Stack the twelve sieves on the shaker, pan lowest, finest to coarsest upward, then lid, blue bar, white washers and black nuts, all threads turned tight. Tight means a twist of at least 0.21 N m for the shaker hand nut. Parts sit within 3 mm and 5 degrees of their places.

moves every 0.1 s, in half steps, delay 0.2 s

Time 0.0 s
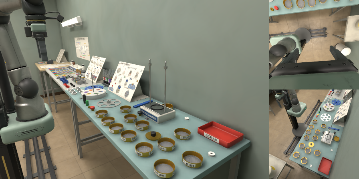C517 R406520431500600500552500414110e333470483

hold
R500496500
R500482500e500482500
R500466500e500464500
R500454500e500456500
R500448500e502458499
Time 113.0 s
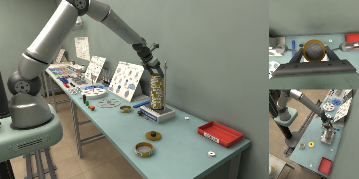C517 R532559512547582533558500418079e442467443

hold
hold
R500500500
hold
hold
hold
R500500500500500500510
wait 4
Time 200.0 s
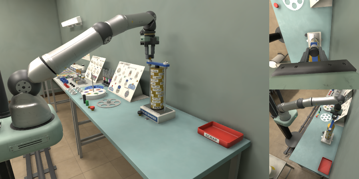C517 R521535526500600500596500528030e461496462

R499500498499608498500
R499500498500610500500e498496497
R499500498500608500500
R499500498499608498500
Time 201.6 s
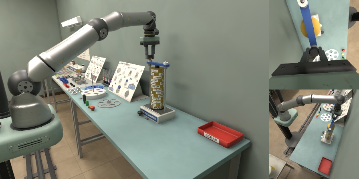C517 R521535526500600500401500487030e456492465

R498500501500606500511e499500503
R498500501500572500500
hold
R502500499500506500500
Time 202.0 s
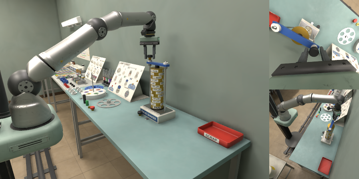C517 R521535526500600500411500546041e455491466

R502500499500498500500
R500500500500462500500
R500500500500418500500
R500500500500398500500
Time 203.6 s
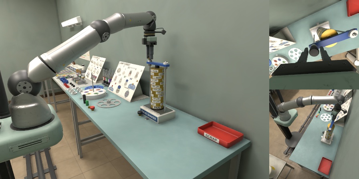C517 R521535526500600500546500411041e459494463

R500500500500392500500
R501500502500390500500e510508493
R500500500500390500500
R501500497500392500500
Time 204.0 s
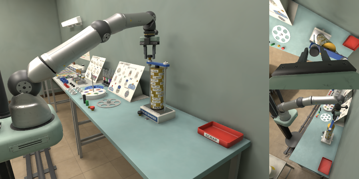C517 R521535526500600500599500484041e460495462

R498500501500392500500
R501502502500392500500
R502500499500392500500
R500498500500392500500
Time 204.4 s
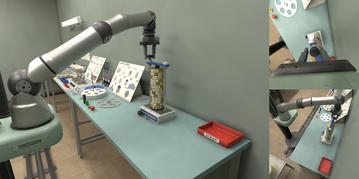C517 R521535526500600500585500553041e461496461

R500500500500394500500
R500500500500428500500
R500500500500472500500
hold
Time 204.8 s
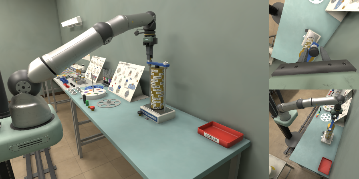C517 R521535526500600500529500596041e462496461

hold
R500500500500500500460
hold
hold
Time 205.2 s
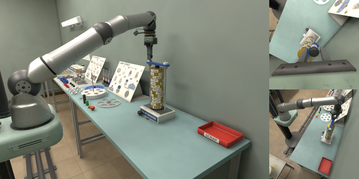C517 R521535526500600500527500596040e462496461

R500500500
R500500500500504500500
R500500500500538500500e503502498
R500500500500580500500
R500500500500602500500
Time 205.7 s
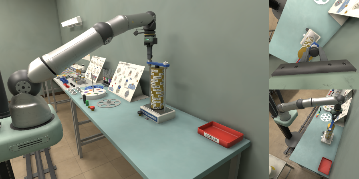C517 R521535526500600500538500592031e462497461

R500500500500608500500
R500500500500610500500
R500500500500610500500
R499500498500608500500
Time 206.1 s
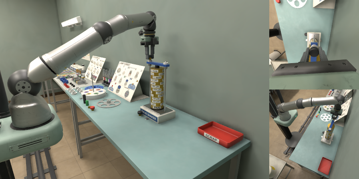C517 R521535526500600500593500537031e461495461

R499500498500608500500e498498501
R499500498500608500500
R499500498500610500500
R497500499500608500500
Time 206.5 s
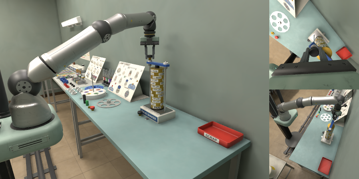C517 R521535526500600500591500458031e460495462

R497500499500608500500
R497500499500610500500
R497500499500608500500
R497500499500608500500
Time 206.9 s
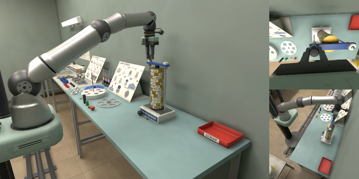C517 R521535526500600500530500405031e458493463

R497500499500608500500e498498501
R497500499500608500500
R498500501500608500500
R498500501500608500500
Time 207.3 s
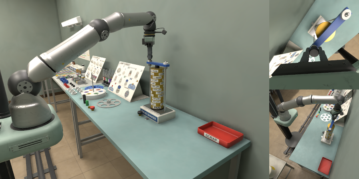C517 R521535526500600500460500408031e457493464

R498500501500608500500
R498500501500608500500
R498500501500608500500
R498500501500610500500
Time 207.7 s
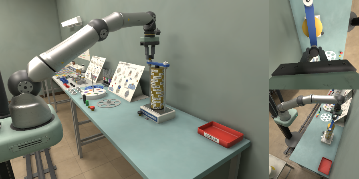C517 R521535526500600500406500467031e456492466

R498500501502606499511
R498500501500570500500
R500500500500528500500
R503500501500506500500
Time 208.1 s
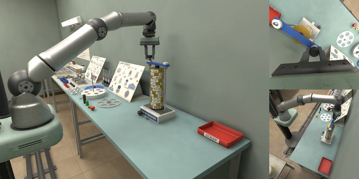C517 R521535526500600500410500543042e454491467

R502498499500498500500
R500500500500462500500e506500491
R500500500500420500500
R501500497500398500500
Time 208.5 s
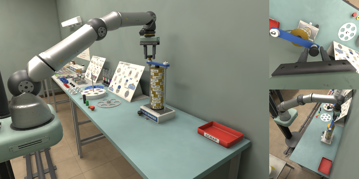C517 R521535527500600500407500538042e455492466

R500502500500392500500
R500500500500390500500
R500500500500390500500
R500500500500392500500
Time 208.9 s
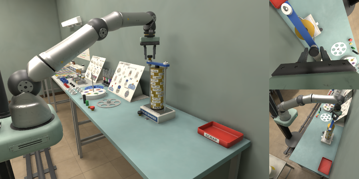C517 R521535526500600500405500470042e456492465

R500500500500392500500
R500500500500392500500e510508493
R500502500500392500500
R500500500500390500500
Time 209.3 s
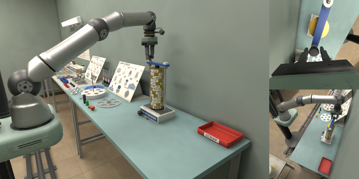C517 R521535526500600500467500406042e457493464

R500498500500390500500
R500500500500392500500
R500502500500392500500
R498500501499392498500
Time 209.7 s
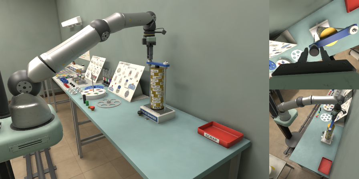C517 R521535526500600500547500412042e459494463

R500500500499392498500
R500500500498392501500e509512496
R500500500498392501500
R502500499500392500500
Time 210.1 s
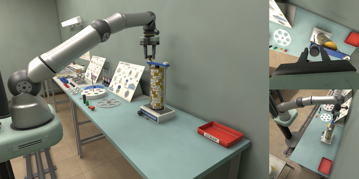C517 R521535526500600500593500464042e460495462

R500500500500392500500
R500500500500390500500
R500502500500392500500
R500500500500392500500
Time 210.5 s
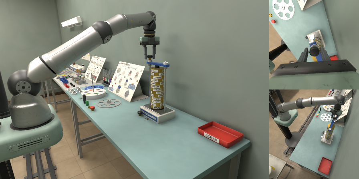C517 R521535526500600500590500544042e461496461

R500500500500394500500
R498500501500428500500
R500498500500472500500
hold
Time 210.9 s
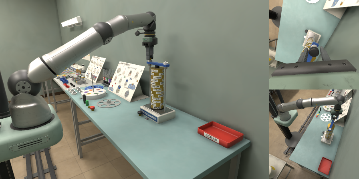C517 R521535526500600500533500595042e462496461

hold
R501500497500502500460
R499500498500500500460
R500500500500500500462
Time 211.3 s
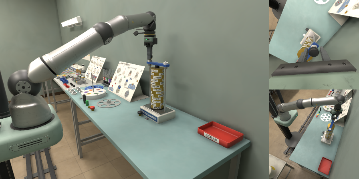C517 R521535526500600500527500596042e462496461

hold
R500500500500504500500
R500500500500536500500e502502496
R500500500500580500500
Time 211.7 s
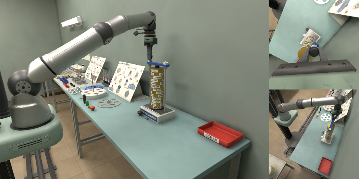C517 R521535526500600500528500596031e462496461

R500500500500602500500
R500500500500608500500
R500500500500608500500
R500500500500608500500
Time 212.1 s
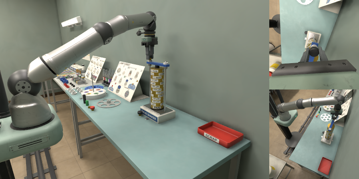C517 R521535526500600500577500564031e461496461

R500500500500608500500
R499500498500610500500e497498499
R499500498500610500500
R499500498500608500500
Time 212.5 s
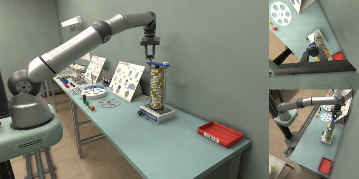C517 R521535526500600500599500487031e460495462

R497500499500608500500
R497500499500608500500
R497500499500608500500
R497500499500610500500
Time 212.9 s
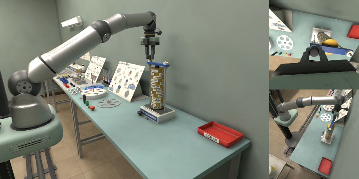C517 R521535526500600500549500413031e459494463

R497500499500608500500e498496501
R497500499500608500500
R497500499500608500500
R498500501500610500500
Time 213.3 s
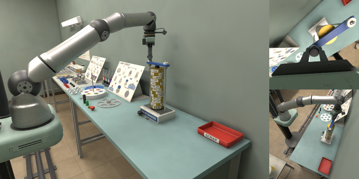C517 R521535526500600500470500405031e458493463

R498500501500608500500
R498500501500608500500
R498500501500608500500
R498500501500608500500
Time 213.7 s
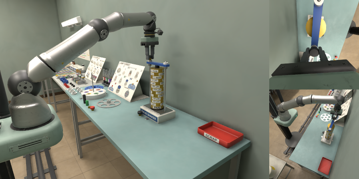C517 R521536526500600500414500449031e456492465

R498500501500608500500e498496501
R498500501500606500510
R498500501500572500500
R498500501500528500500
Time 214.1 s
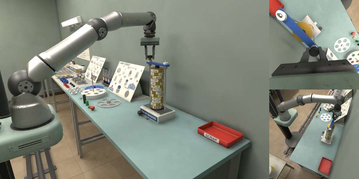C517 R521536526500600500404500527031e455491466

R502500499
R502500499500498500500
R500500500500464500500
R500500500500420500500
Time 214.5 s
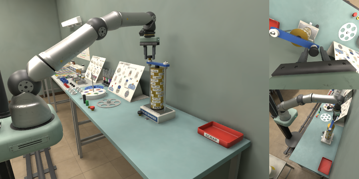C517 R521536526500600500412500548041e455491466

R500500500500396500500
R500500500500392500500
R502500499500390500500
R500500500500390500500
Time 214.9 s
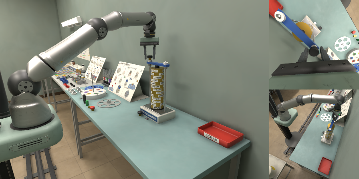C517 R521536526500600500400500490041e456491465

R500500500500392500500
R500500500500392500500e510508493
R502500499498392501500
R500502500498392501500
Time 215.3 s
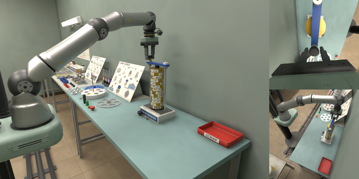C517 R521535526500600500440500420041e457492464

R498500501500392500500
R499498498500390500500
R500500500500392500500
R500502500500392500500
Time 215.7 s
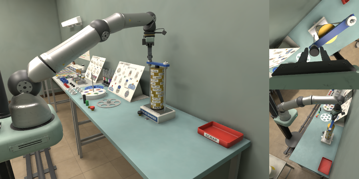C517 R521535526500600500528500404041e458493463

R500500500500392500500e511508491
R500500500500392500500
R500500500500392500500
R498500501500390500500
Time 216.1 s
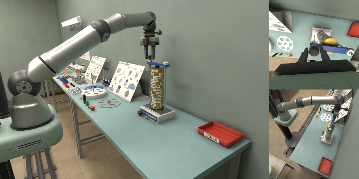C517 R521536526500600500584500446041e460495462

R500500500500390500500
R502500499500392500500
R500500500500392500500
R500500500499392498500
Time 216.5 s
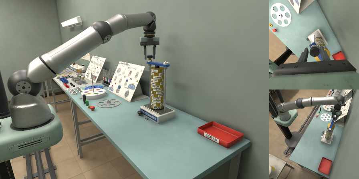C517 R521536526500600500597500525041e461495461

R500500500499392498500
R500500500500394500500
R500502500500428500500e509508496
R500500500500472500500
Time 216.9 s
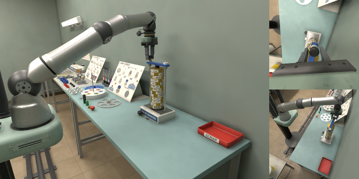C517 R521536526500600500539500592041e462496461

hold
hold
R501502502500500500460
hold
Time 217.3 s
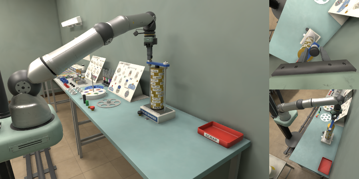C517 R521535526500600500527500596041e462497460

R500500500
hold
R500500500500504500500
R500500500500536500500
R500500500500576500500
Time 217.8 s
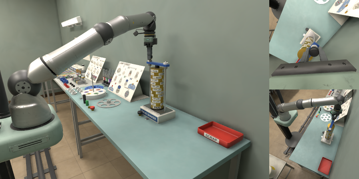C517 R521536526500600500528500596031e462497460

R500500500500596500500
R500500500500600500500
R500500500500602500500
R500500500500602500500
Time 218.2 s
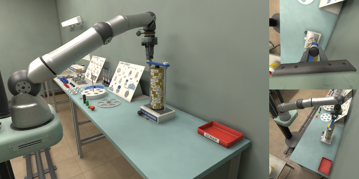C517 R521536526500600500581500559031e461496461

R499500498500602500500
R499500498500602500500e501496497
R499500498500602500500
R499500498500602500500
